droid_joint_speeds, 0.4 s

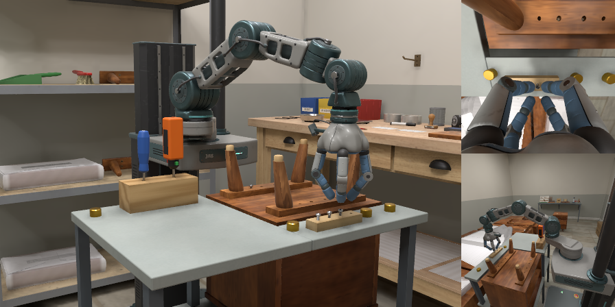R joints 30 -41 53 62 -1 65 -33, 699 15 72, -1 0 -100, 71 71 0, 24, tips 0 -22 157, 22 0 157, 0 21 157, -21 0 157. Torso joints 580. Base. Camera 1450 -780 321, -82 55 -15, 55 83 0

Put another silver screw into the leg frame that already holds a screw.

[0.00, 0.00, 0.05, 0.02, 0.01, -0.08, 0.00, 0.85, 0.000, 0.000, 0.000, 0.000, 0.000, 0.000, 0.000, 0.000, 0.000, 0.000, 0.000, 0.000, 0.000, 0.000, 0.000, 0.000]
